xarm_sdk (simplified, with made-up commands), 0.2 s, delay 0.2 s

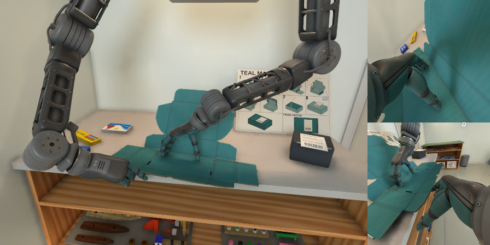R 253 -216 21, -62 8 -78, 7 100 5, 71, tips 15 -12 123, 12 105 124, 6 44 74, -10 41 66. L 100 -75 19, 3 -2 -100, 24 97 -2, 96, tips 15 12 123, 21 -105 124, 6 -109 125, -13 -107 122. Base. Camera 738 14 387, -92 -12 -36, -14 99 2
right.set_servo_cartesian([253.3, -215.5, 21.4, 176.3, -38.9, 178.3])
right.set_gripper_position(630)
right.move_thumb(15.1, -12.0, 123.1)
right.move_index(12.4, 104.6, 123.6)
right.move_middle(5.8, 43.7, 74.3)
right.move_ring(-9.9, 40.5, 66.0)
left.set_servo_cartesian([99.8, -74.7, 18.7, -179.0, 2.0, 166.1])
left.set_gripper_position(850)
left.move_thumb(14.7, 12.1, 122.8)
left.move_index(21.1, -105.4, 124.3)
left.move_middle(5.5, -108.6, 125.1)
left.move_ring(-13.0, -106.7, 121.8)
base.move(0.0, 0.0, 0.0)

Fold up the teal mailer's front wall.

right.set_servo_cartesian([204.7, -210.2, 55.5, 177.6, -25.2, 178.2])
right.set_gripper_position(633)
right.move_thumb(15.0, -12.1, 123.2)
right.move_index(17.8, 106.6, 123.4)
right.move_middle(5.8, 43.7, 74.2)
right.move_ring(-10.0, 40.7, 66.1)
left.set_servo_cartesian([100.8, -70.0, 8.8, -181.6, 1.5, 166.2])
left.move_thumb(14.6, 11.3, 123.7)
left.move_index(21.1, -104.7, 125.2)
left.move_middle(2.5, -101.6, 127.1)
left.move_ring(-13.0, -106.8, 121.8)
base.move(0.0, -0.1, 0.0)
